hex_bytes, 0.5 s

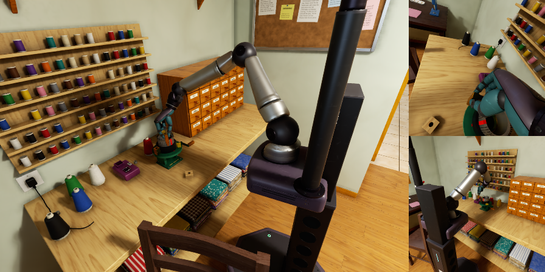R -225 483 890, 10 96 -25, -93 0 -36, 2, tips 16 35 124, 16 59 125, 7 45 62, -10 43 56, -22 42 51. Base. Camera 708, -3 49 87, 100 7 0

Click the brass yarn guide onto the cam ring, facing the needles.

6EC91E7EC6C87F9C3DFFF800800800800800800800800800800800800800800800800800800
